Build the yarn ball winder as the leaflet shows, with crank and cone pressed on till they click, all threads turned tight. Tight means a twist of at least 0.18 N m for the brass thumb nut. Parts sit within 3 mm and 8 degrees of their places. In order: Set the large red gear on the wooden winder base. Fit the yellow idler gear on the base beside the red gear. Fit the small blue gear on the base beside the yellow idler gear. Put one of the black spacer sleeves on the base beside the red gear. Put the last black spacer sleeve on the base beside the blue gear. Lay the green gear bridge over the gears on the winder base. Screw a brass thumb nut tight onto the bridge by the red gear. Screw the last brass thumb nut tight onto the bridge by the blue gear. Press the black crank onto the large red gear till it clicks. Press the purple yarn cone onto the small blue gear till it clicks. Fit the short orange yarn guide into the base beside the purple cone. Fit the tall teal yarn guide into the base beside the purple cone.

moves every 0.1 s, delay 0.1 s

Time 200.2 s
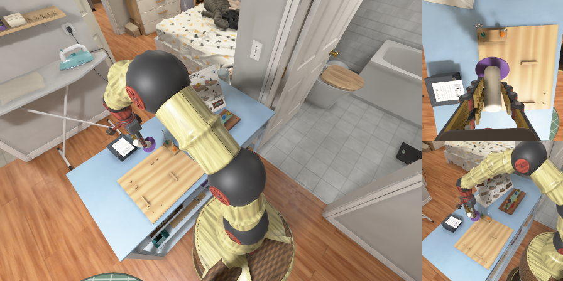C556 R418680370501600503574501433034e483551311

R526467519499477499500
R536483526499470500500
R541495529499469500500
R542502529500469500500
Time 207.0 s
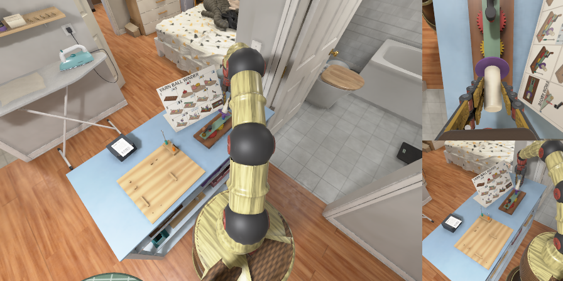C556 R528701451501600500425501566034e527579361

R499499495
hold
R500499496
R500499497
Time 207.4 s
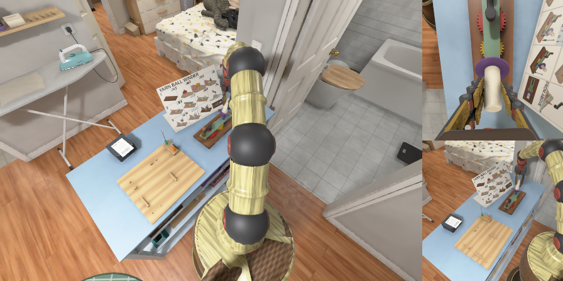C557 R528701450501600500425501566034e527578358

R500499497500500500519
hold
hold
hold
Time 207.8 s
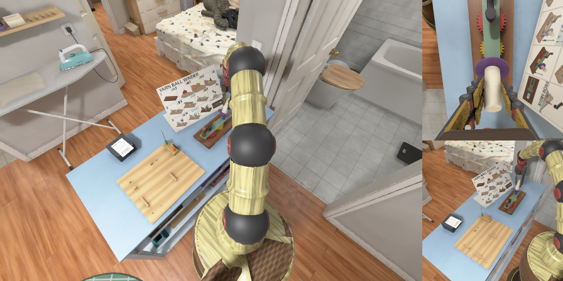C557 R528701449501600500425501566034e527577358

hold
hold
hold
hold
